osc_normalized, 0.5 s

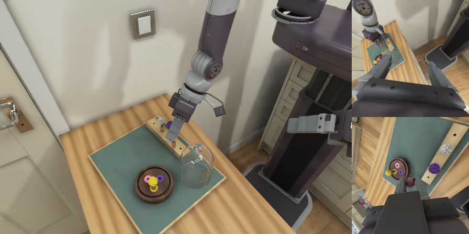R 497 -243 138, 48 -6 -88, -76 -52 -38, 27. L 373 53 300, -20 -65 -73, -69 62 -37, 94. Camera 778 92 651, -46 -53 -71, -75 67 -1

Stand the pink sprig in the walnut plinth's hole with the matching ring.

[0.608, 0.079, 0.011, 0.008, -0.003, 0.073, 0.48, 0.003, 0.000, -0.001, 0.000, 0.000, 0.000, -1.00]
